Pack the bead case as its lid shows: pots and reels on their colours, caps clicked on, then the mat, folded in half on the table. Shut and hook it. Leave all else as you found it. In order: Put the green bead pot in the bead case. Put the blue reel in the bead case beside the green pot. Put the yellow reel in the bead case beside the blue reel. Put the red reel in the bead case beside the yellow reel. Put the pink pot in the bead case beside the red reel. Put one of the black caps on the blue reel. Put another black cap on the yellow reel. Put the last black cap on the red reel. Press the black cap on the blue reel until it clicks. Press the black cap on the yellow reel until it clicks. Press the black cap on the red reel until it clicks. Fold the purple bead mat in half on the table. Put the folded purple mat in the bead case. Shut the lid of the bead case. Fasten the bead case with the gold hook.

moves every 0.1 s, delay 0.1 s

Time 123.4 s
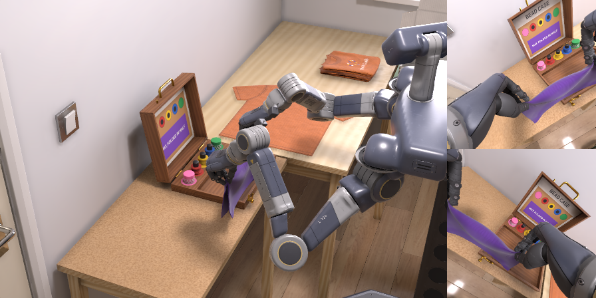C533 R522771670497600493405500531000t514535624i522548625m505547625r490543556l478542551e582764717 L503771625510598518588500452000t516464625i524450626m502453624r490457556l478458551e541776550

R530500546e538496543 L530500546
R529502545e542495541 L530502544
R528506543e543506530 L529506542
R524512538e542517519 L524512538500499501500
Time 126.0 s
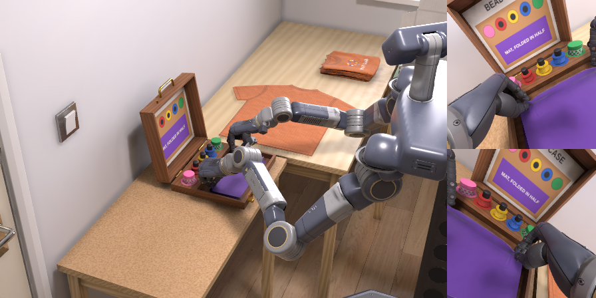C533 R509809718478598500408479532000t514535624i522548625m505547625r490543556l478542551e618788730 L489809672492596528588520458000t516463625i525450626m502453624r490457556l478458551e542787574

hold
L501499499
hold
Rt503521492i499490496m500492495r499500501 Lt502475490i496510496m503506496l500500501
Rt502509497i502502500m501504499r500500503l501498502 L501499499t501488495i498500499m503498499r500502504
R502499499t500496499i502516501m500516500r500498508l500499504 Lt500503499i500489500m503487501r500504506l501501504
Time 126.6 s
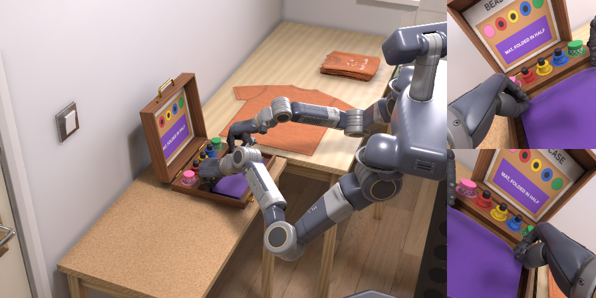C533 R509809718478598500408479532000t516535624i524547625m507549625r490542557l478541552e617788730 L489808671492596528588520458000t516463625i524448626m505451624r490458557l478458552e542787574

Rt499490500i500520502m500518500r500499506l500498505 Lt499509499i500487499m501484501r500501505l501502505
Rt499488501i500519500m499518501r500499503 Lt498511500i500488499m501485501r500500503
Rt500492501i499510499m500509501r500500502l500500502 Lt499507500m501492500r500500502
R501494499t500498500m500503500r500500502l501500502 L502494499i500498500m500498500r500500502l500500502
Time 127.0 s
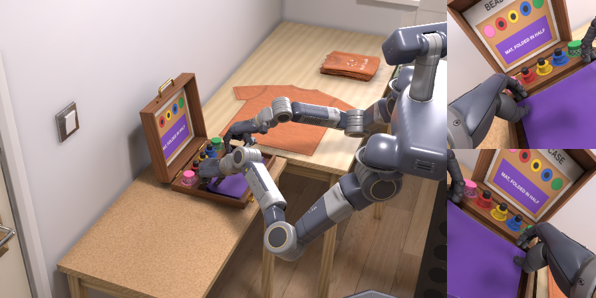C533 R510809718478598500408479532027t515526624i524567626m506568625r490541563l478539556e618788729 L489808671492596528588520458021t515471624i524435625m506435625r490459562l479460556e542787574

R502484499r500500502 L503483499m500501500r500500502
R500472498500500501500m500499500r500500502l500500502 L506475496500503503500r500500502l500500502
R496462497501501502500i500499500l500500502e486482508 L511473492501507507500t500499500i500501500r500500502
R488456495502501504500r500499501e479477508 L514479488501511509500
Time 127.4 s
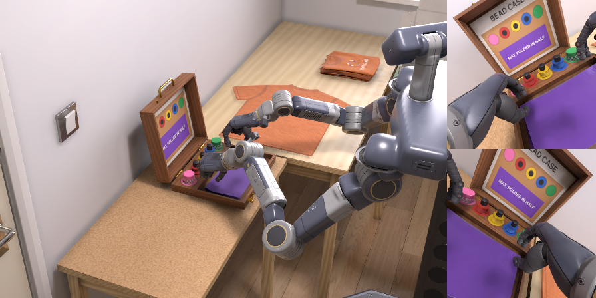C533 R509798717477597501408478533028t515525624i523569625m507569625r490541566l478539559e614784732 L492799670488595529585525453022t515472624i524435625m506435625r490460565l478460559e541786571

R479454494504501506500e474476504 L516488486501514511500r500500501e510505474
R473455494504502508500e472476499 L517494485501515512500l501501501e514507471
R472455494504502508500 L517497485501514512500e517508472
R473455494505502508500 L517498486502514512500e518507472
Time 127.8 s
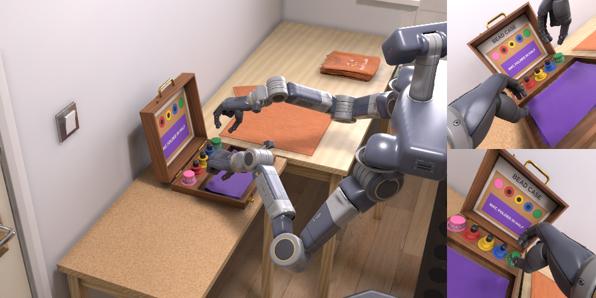C533 R499780715468595506411468533028t515525624i523568625m506568625r490540566l478539560e606776733 L497796665479592533570537439021t515471624i524435625m506435625r490460566l479461559e545788563

R473455494505502509500 L517498486502515512500e518504472
R472455494504502509500 L516497485501515512500e516499471
R472456494504502509500 L516497485501515512500e514493470
R473456494505502509500 L516498486501515512500e511486468
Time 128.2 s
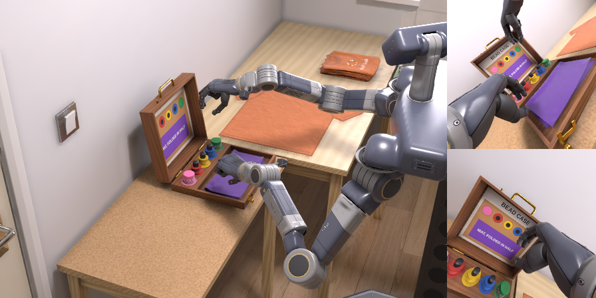C533 R484758713456589514418454533028t515525624i523568625m506568625r490540566l478539560e592762729 L505795658470586541544551426021t515471624i524435625m506435625r490460566l479461560e554789547

R473455494505502508500 L516498486501515512500e506478467
R473456494505502508500 L517498486501515512500e501468465
R473457494504502509500 L517498486501515512500e494453465
R476464496504502508500 L515498487501513510500e488442471
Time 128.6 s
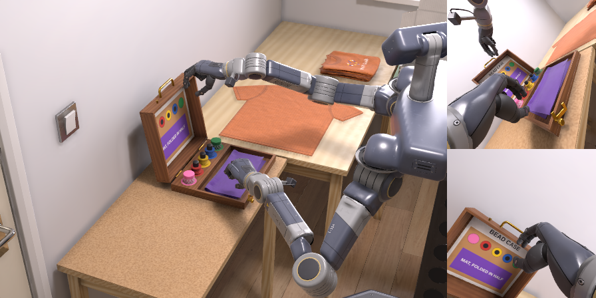C533 R471739711446582521425442532028t515525624i523568625m506568625r490540566l478539560e582750722 L512794652465579550516558420021t515471624i524435625m506435625r490460566l479461560e556776531

R480477499503501505500 L512498490501510508500
R484487501502500504500 L509499493501508507500
R485489502501501504500 L508499494500507506500
R485496504501501503500 L510497492501509508500e482432511
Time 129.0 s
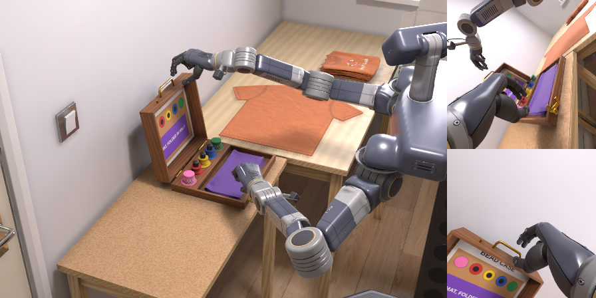C533 R463731711442577525429437531028t515525624i523568625m506568625r490540566l478539560e577744716 L515793648463575555499559419021t515471624i524435625m506435625r490460566l479461560e548745527

R485505505 L515497489501513510500e490446512
R490507505 L517499487501515512500e495460510
L517501487501515512500
L516509491501514511500
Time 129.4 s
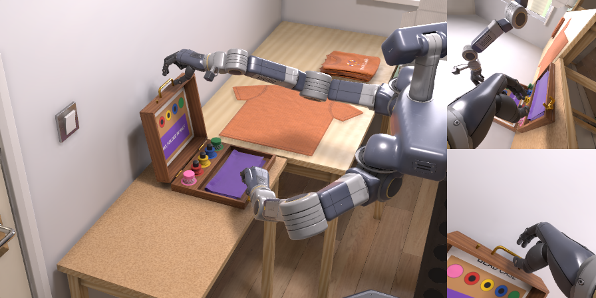C533 R458733712441577526430436530028t515525624i523568625m506568625r490540566l478539560e576743714 L521793643463568563476559423021t515471624i524435625m506435625r490460566l479461560e546729530

R502499500 L516520495501512510500
L512525500501508506500
L507524505
L504516505
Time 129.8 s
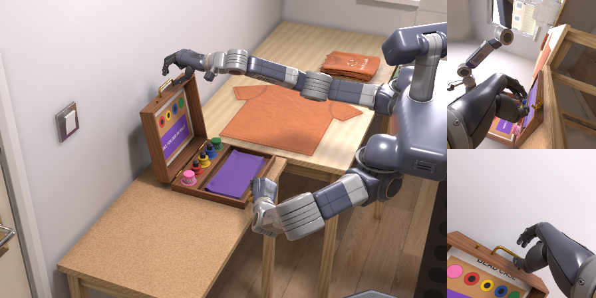C533 R458733712441576526430435530028t515525624i523568625m506568625r490540566l478539560e576743714 L526801642465563570458556428021t515471624i524435625m506435625r490460566l479461560e544731531

hold
hold
hold
hold
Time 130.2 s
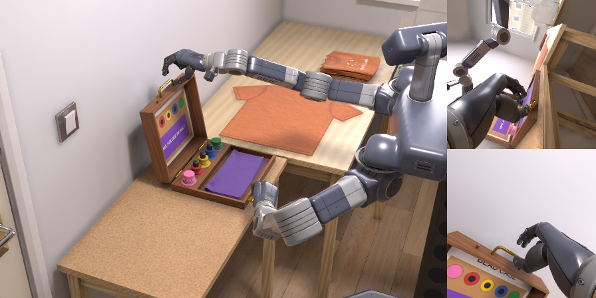C533 R458733712441576526430435530028t515525624i523568625m506568625r490540566l478539560e576743714 L527804643465563569458556428021t515471624i524435625m506435625r490460566l479461560e543735532

hold
hold
R502499501 L501499501
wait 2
R497507502
R492514504
R490516505
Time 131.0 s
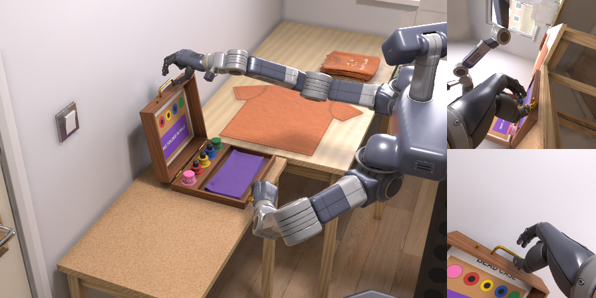C533 R457734713441576526430435530028t515525624i523568625m506568625r490540566l478539560e576744713 L527804643465563569459556428021t515471624i524435625m506435625r490460566l479461560e543735532

R492513505
R496507503500500500500
R500502501 L501499501
hold
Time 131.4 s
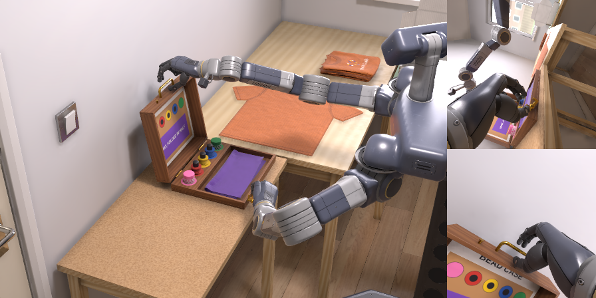C533 R453740714441577526430436530028t515525624i523568625m506568625r490540566l478539560e575745711 L526804643465563569459556428021t515471624i524435625m506435625r490460566l479461560e543735532

hold
Rt500504500i500496500m500495500
Rt500505500
Ri500496500m500494500
Rt500504500i500495500m500494500
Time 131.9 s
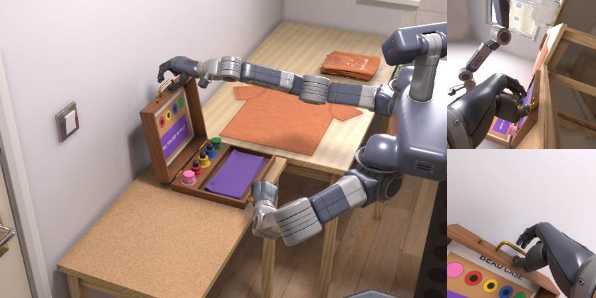C533 R453740714441577525430436530022t515528624i523565625m506565626r490540566l478539560e575745711 L526804643465563569459556428021t515471624i524435625m506435625r490460566l479461560e543735532

Rt500504500m500494500
Rt500504500i500495500m500494500
Rt500504500i500495500m500494500
Rt500504500i500495500m500494500
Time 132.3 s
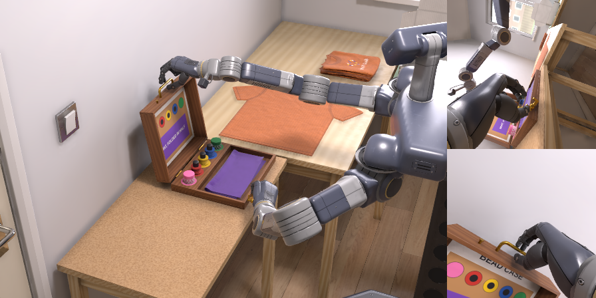C533 R453740714441577525430436530011t515533624i523560625m506558626r490540566l478539560e575745711 L526804643465563569459556428021t515471624i524435625m506435625r490460566l479461560e543735532

Rt500504500i500495500m500499499
Rt500505500i500495500
Rt500504499i500498499m499495498
Rt501508497i499496498m499492497r500501498l500500498
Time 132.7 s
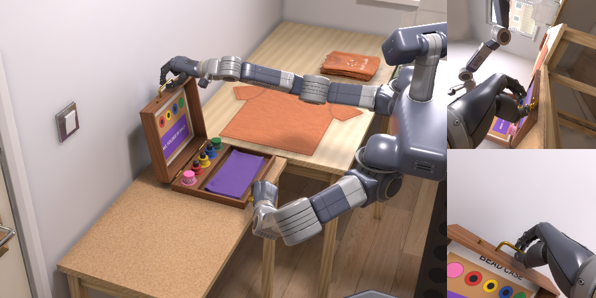C533 R453740714441577525430436530005t515536625i524556626m507556626r490540566l478539560e575745711 L526804643465563569459556428021t515471624i524435625m506435625r490460566l479461560e543735532

Rt501513495i498493497m499490496r500500497l501500497
Rt501514495i498493497r500500497
R504499499i499493497m500490496r500500497l501501497
R511497496r500500497
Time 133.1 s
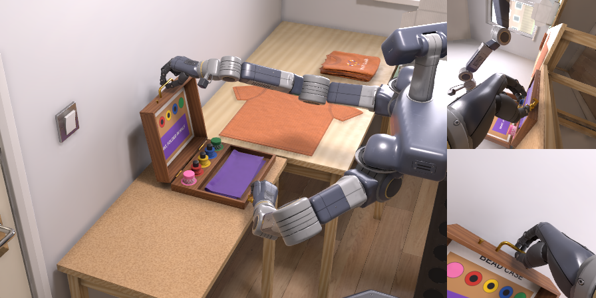C533 R453740714441577525430436530003t515537624i523555625m506554626r490540563l479539557e575745711 L526804643465563569459556428021t515471624i524435625m506435625r490460566l479461560e543735532

R521495492m499491496r500500497l500500498
R534494487r500500497l500500498e513511520
R543495483e516514522
R548497481t502513495r500501497l500501498e516514520
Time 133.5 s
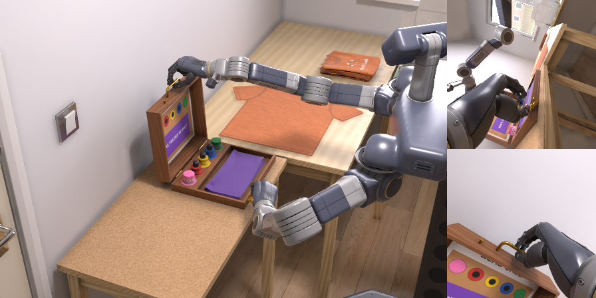C533 R464739710441576525430436530000t515538624i524553625m506552625r490540560l479540554e580750719 L526804643465563569459556428021t515471624i524435625m506435625r490460566l479461560e543735532

R549497480e515515516
R549501480e514515513
R549505480m500496498r499501499l500501498e514514512
R548509480
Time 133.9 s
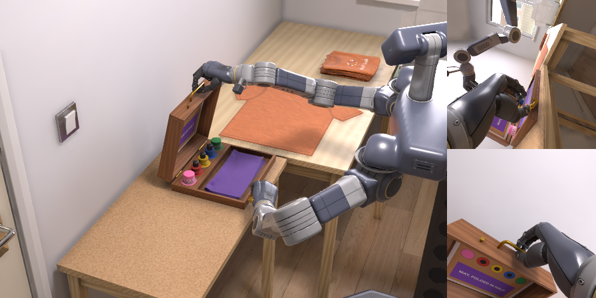C533 R484740701441577525430436530000t515539623i523552624m506550625r490541557l479541552e587758726 L526804643465563569459556428021t515471624i524435625m506435625r490460566l479461560e543735532

R547512480
R546517481501500501500t501512496r500501499
R545521481501500503500e516522505
R543524482501500503500r500501499e517522504
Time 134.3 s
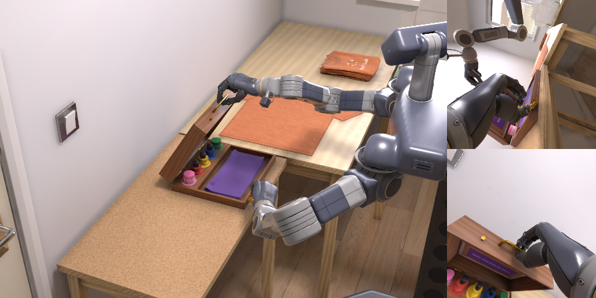C533 R501747694440576526430435530000t516539623i523552624m506550625r490542556l478542551e591765727 L526804643465563569459556428021t515471624i524435625m506435625r490460566l479461560e543735532

R541528483501500502500t500512496e518525501
R538532484501500502500t500511496e520528499
R535535485502500503500t500511496i499496499e523529498
R532539487502500503500e527528498
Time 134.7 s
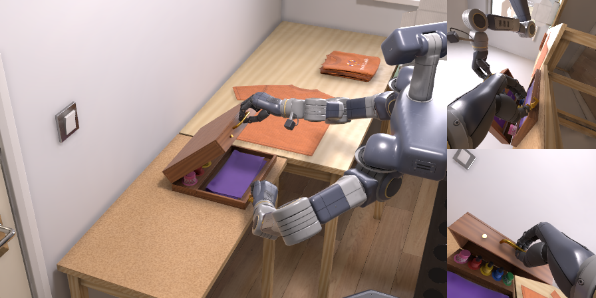C533 R518760687436572527434431529000t515541623i523552624m506550625r490543556l478542550e600776728 L526804643465563569459556428021t515471624i524435625m506435625r490460566l479461560e543735532

R529541488501500502500e529526498
R526543490501500502500i499495498m499494497e530523498
R523545491501500503500e529518500
R519547492501500503500e525513501
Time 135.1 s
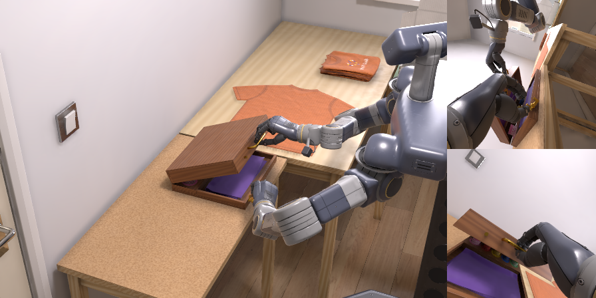C533 R531781681433568529437427527000t515542623i523552624m506549624r490543556l478542550e616790727 L526804643465563569459556428021t515471624i524435625m506435625r490460566l479461560e543735532

R515546493501500502500e520508501
R511539495501500502500e513505500
R508530497
R505521498501500501500
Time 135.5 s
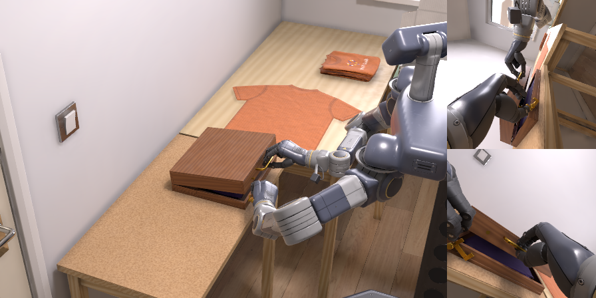C533 R536797679430565530441424526000t515542623i523551624m505549624r490543556l478542550e622792727 L526804643465563569459556428021t515471624i524435625m506435625r490460566l479461560e543735532

R503514499
R503507499
hold
hold
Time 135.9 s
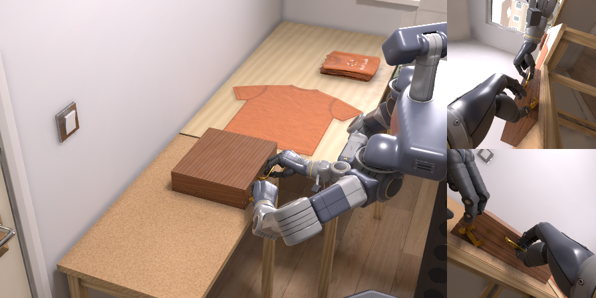C533 R537805678429564530441423526000t515542623i523551624m505549624r490543556l478542550e623793727 L526804643465563569459556428021t515471624i524435625m506435625r490460566l479461560e543735532

L500506503
L498512508e492510508
L496515512
L495514513
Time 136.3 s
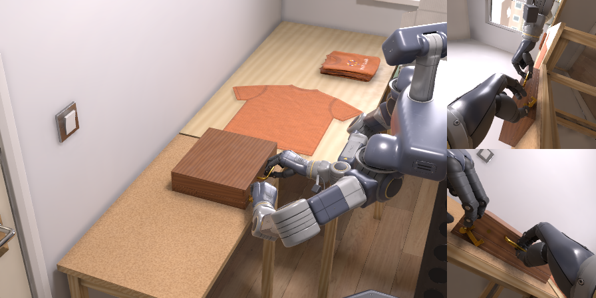C533 R537805678429564530441423526000t515542623i523551624m505549624r490543556l478542550e623793727 L525807645465563569459556428021t515471624i524435625m506435625r490460566l479461560e540739535

L498512512
L502509511
L504504511
L505500509
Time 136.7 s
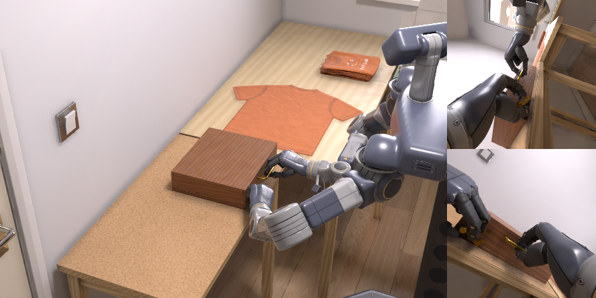C533 R537805678429564530441423526000t515542623i523551624m505549624r490543556l478542550e623793727 L525812650465563569459556428021t515471624i524435625m506435625r490460566l479461560e538744538

L503494504499500501500
L501489499
L501488498498500501500t499500500
L501490500496500502500
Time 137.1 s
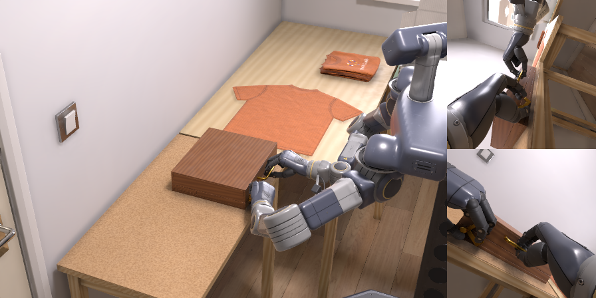C533 R537805678429564530441423526000t515542623i523551624m505549624r490543556l478542550e623793727 L525811652465563569458555428022t517473625i524435625m506435625r490460566l479461560e538745538

L502490502495500502500
L502490503495500503500t497497499
L503490504495500503500t497496499
L503490504494500503500t497495499
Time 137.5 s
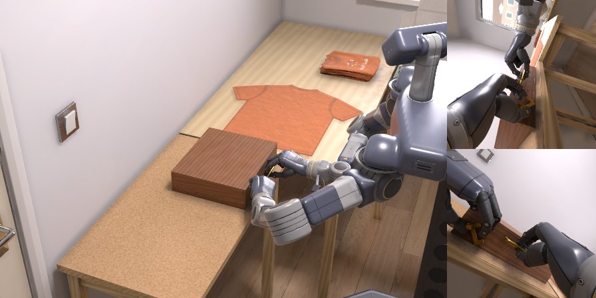C533 R537805678429564530441423526000t515542623i523551624m505549624r490543556l478542550e623793727 L525807653462567564456548424024t517474625i524435625m506435625r490460566l479461560e538739538

L504490505494500503500
L504491505494500502500t498496499
L504491506495500502500
L504492507495501503500t498495499
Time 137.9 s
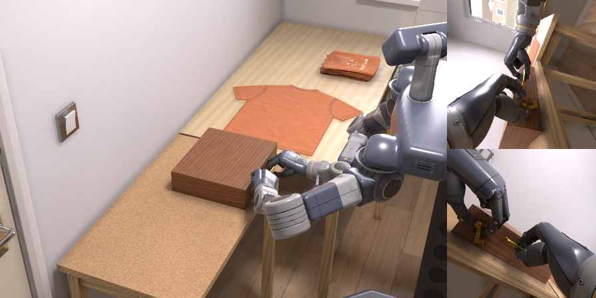C533 R537805678429564530441423526000t515542623i523551624m505549624r490543556l478542550e623793727 L526803655460571557455539420024t516474625i524435625m506435625r490460566l479461560e537735539

L505493507495501503500
L505494507495500502500t499494499
L505496506t499493499
L504497505499500501500
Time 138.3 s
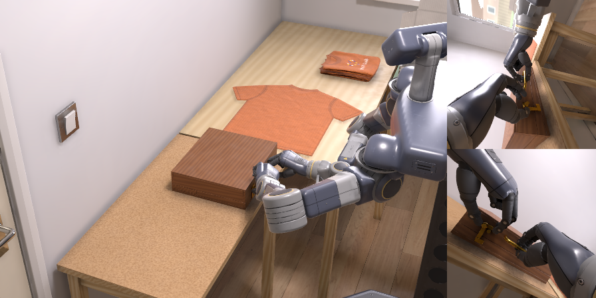C533 R537805678429564530441423526000t515542623i523551624m505549624r490543556l478542550e623793727 L527801657458574553454532418024t514474625i524435625m506435625r490460566l479461560e536734541

Lt500492499
Rt501509497 L503499502
Lt502491498
Lt503491498
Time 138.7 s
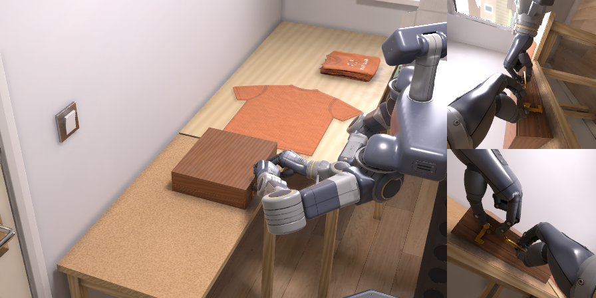C533 R537805678430564530441423526000t515542623i523551624m505549624r490543556l478542550e623793727 L528801658457574552453531417024t512474625i524435625m506435625r490460566l479461560e536736541

Lt504490498
hold
Lt504491498
hold
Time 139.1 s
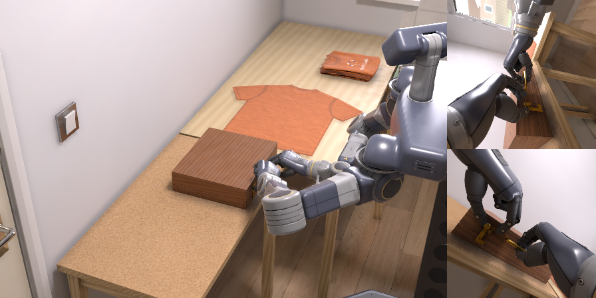C533 R537805678430564530441423526000t515542623i523551624m505549624r490543556l478542550e623793727 L528801658457574552453531417022t513473625i524435625m506435625r490460566l479461560e536736541

Lt504490498
Rt501510496 Lt504491498e500503499
hold
Le500503500
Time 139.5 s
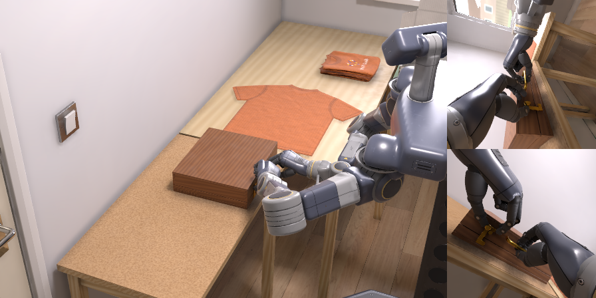C533 R537805678430564530441423526000t515542623i523551624m505548624r490543556l478542550e623793727 L528801658457574552453531417020t515470624i524435625m506435625r490460566l479461560e536736541

Le500503500
Le500503500
Lt503493498e500503500
Le500503500
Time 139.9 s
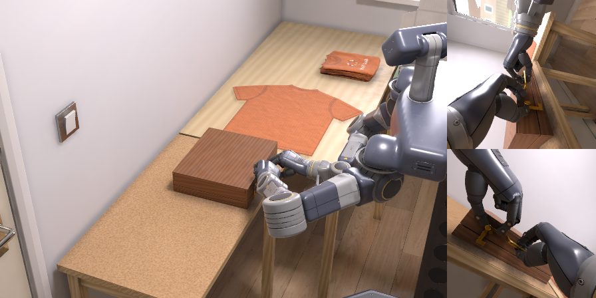C533 R537805678430564530441423526000t515542623i523551624m505548624r490543556l478542550e623793727 L528801658457574552453531417020t516470624i524435625m506435625r490460566l479461560e536737540

Le500502500
Le500502501
Lt501495499e500502501
Re500497500 Le501505499
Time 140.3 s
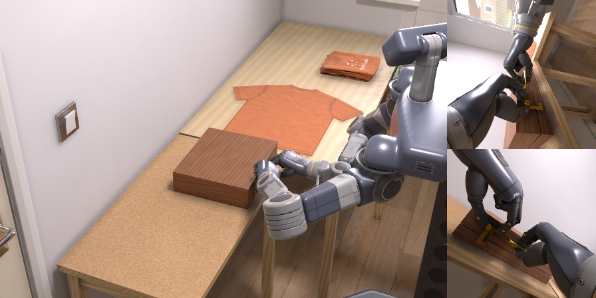C533 R537805678430564530441423526000t515542623i523551624m505548624r490543556l478542550e623793727 L528801658457574552453531417019t516470624i524435625m507435625r490460566l479461560e536738540

hold
R500500500t501507497i499498499m500497498l500500501 L502499497t501503499i500493500m499493500e502500497
Rt500495500i501509501m501509501r500499503e499500500 L503495488t501514500i500484500m499482500e508498489
R501498500t500478502i502522502m501521502r500499504l501498505 L505488479t501522500i500482500m500481500e515491481
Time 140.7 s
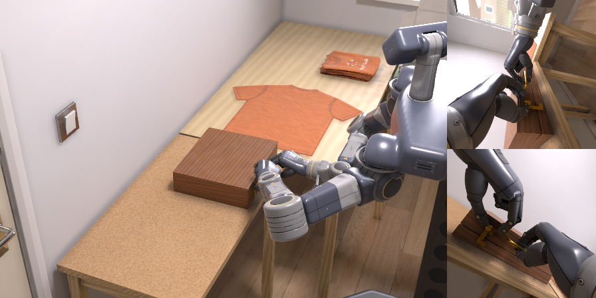C533 R537805678430564530441423526000t515541623i523552624m506550624r490542556l478542551e623793727 L528800656457574552453531417031t516473624i524428625m506427625r490460566l479461560e538738538

Rt500471502i501526502m501531502r500498508l501497508 L506475472t499518500m500488500e522477475
R501498500t500476501i500520501m500527501r500499505 L507465470t499510500e528468473
Ri500520500m500524500 L508462470t499503500e534466472
R501497502i499516499m500517499r500500502l500500502 L507465473e535472476
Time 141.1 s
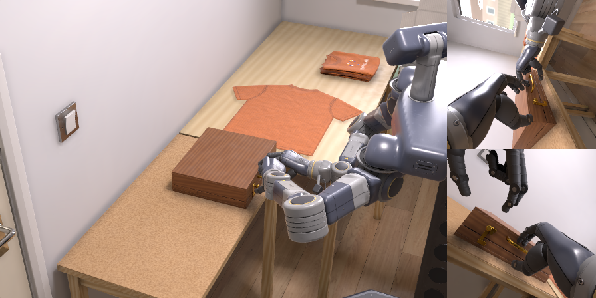C533 R537804678429564530441423526048t515514624i524575625m506577624r490541563l479539559e623793727 L531786644457574552453531417060t516491624i524416625m506416625r490460566l479461560e550726526

R508490499i499514499m500514500r500500502 L506474480e529483481
R515480499i500512499m500510500r500500502 L504484487e519492489
R521469503i500502500m500498501 L502493494e509498494
R523460509i501495501m500493501 L501497499e502500498
